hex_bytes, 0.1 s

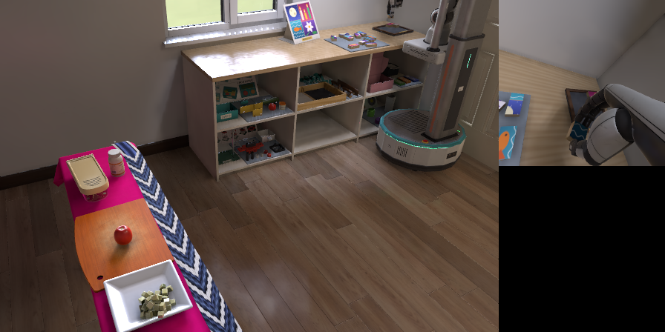R 1090 813 3404, 0 100 -3, 12 3 99, 35, tips 21 38 177, 34 94 178, 9 95 178, -14 61 80, -31 60 72. Base. Camera 1005, 0 54 84, 100 -1 0

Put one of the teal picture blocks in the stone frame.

79289C86D7F9808705DAE800800800800800800800800800800800800800800800800800800
